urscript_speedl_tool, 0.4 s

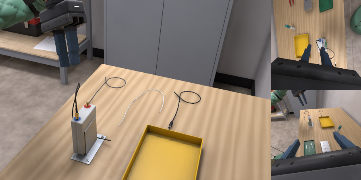R -231 256 137, 41 46 79, 91 -21 -35, 110. L -131 305 567, 20 85 -48, -71 46 53, 30. Camera 553, 3 55 83, 100 -6 0

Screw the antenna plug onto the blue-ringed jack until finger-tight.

speedl(in_tool([0.001, 0.000, 0.001, 0.00, 0.00, 0.00]), a=5) # right
rq_move(0) # right
speedl(in_tool([-0.022, 0.045, -0.043, 0.16, 0.07, 0.01]), a=5) # left
rq_move(186) # left
